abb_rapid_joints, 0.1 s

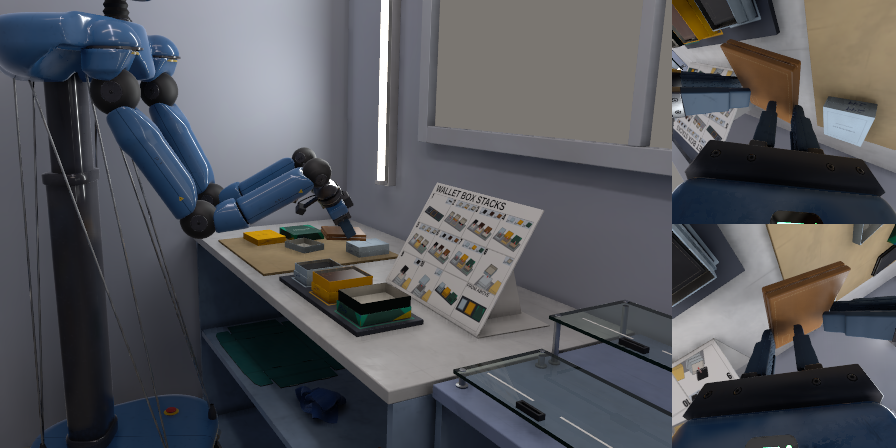R joints -7 24 93 26 -87 3, 646 -42 127, 39 50 -77, -28 87 42, 28. L joints -10 20 101 18 -84 18, 633 43 130, 50 -41 -76, 7 90 -44, 23. Torso joints 637. Base. Camera 547 -1752 513, 4 98 -21, 100 -4 1
T_ROB_R: MoveAbsJ [-7.5,24.4,93.2,26.3,-87.5,2.9], vmax, fine, tool0;
T_ROB_R: g_MoveTo 28.3;
T_ROB_L: MoveAbsJ [-10.4,19.6,100.9,18.4,-84.3,17.8], vmax, fine, tool0;
T_ROB_L: g_MoveTo 22.9;
Set_torso [636.9];
Set_base [0.0,0.0,0.0];

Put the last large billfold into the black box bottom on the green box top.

T_ROB_R: MoveAbsJ [-1.3,23.9,94.7,30.7,-92.3,-1.0], vmax, fine, tool0;
T_ROB_R: g_MoveTo 26.1;
T_ROB_L: MoveAbsJ [-17.3,21.1,99.5,14.7,-83.0,24.0], vmax, fine, tool0;
T_ROB_L: g_MoveTo 20.8;
Set_base [0.0,-0.1,0.0];
